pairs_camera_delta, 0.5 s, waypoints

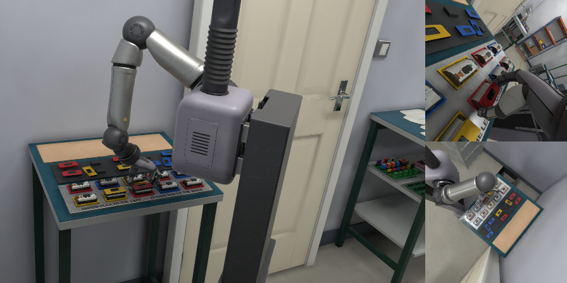R -213 133 1421, -13 90 41, 86 -10 50, 60, tips 13 3 104, 20 75 105, 5 75 105, -9 35 47. Base. Camera 1626, 13 -90 -41

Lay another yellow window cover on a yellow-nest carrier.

position x=-21 y=-40 z=+35 rotation rx=+0.0 ry=+0.8 rz=+0.4 grip=+14 thumb thumb_x=+0 thumb_y=-7 thumb_z=+0 index index_x=+0 index_y=+7 index_z=+0 middle middle_x=+0 middle_y=+8 middle_z=+0 ring ring_x=+1 ring_y=-1 ring_z=+8 | base forward=+0 left=+0 turn_left=+0.0
